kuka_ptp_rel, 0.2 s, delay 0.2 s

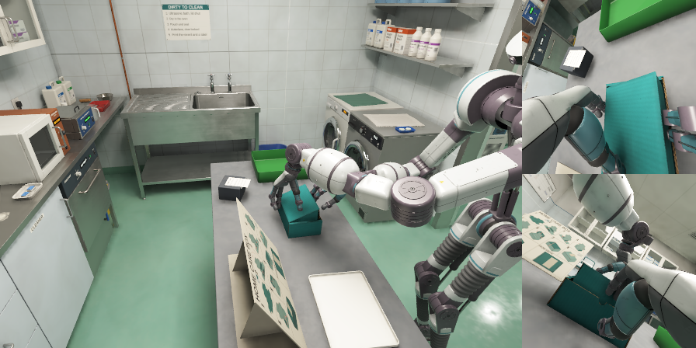R joints 15 27 -34 114 -24 -31 50, 653 -46 81, 68 21 -70, 67 20 72, 51, tips 21 22 153, 30 94 154, 5 93 154. L joints 76 16 -74 68 55 -79 6, 793 12 91, -19 39 -90, -73 56 39, 107, tips 20 5 153, 29 -123 154, 6 -121 154. Torso joints 563. Base. Camera 823 1062 843, 7 -87 -50, -100 -9 1

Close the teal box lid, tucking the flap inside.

R: PTP_REL {A1 -1.51, A2 0.45, A3 0.49, A4 1.49, A5 -0.39, A6 -0.12, A7 -0.02}
R: GRIP(54.1)
R: SET_index({index_x -1.1, index_y 0.4, index_z -0.1})
L: PTP_REL {A1 -0.08, A2 0.08, A3 0.02, A4 0.21, A5 -0.16, A6 0.13, A7 0.24}
L: GRIP(104.5)
L: SET_thumb({thumb_x 1.0, thumb_y 0.1, thumb_z -0.2})
L: SET_index({index_x 0.7, index_y 1.3, index_z -0.1})
